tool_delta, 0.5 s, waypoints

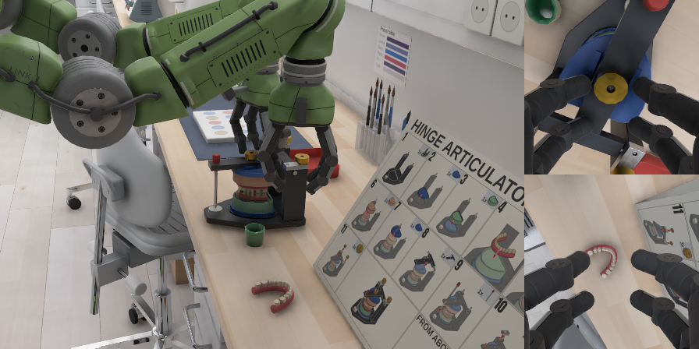R 65 364 806, 0 100 0, 100 0 -8, 31, tips 18 -24 146, 18 23 147, -18 23 147, -18 -23 147. L 8 409 1034, -1 100 0, -65 -1 76, 31, tips 18 23 147, 18 -24 146, -18 -22 146, -18 22 146. Base. Camera 1396, 2 41 91, 100 -4 0

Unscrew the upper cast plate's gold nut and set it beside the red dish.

R500500500t500500500i500500500m500500500r500500500 L511484500500500635499t500501500i500500500m500500500r500500500 B500500500
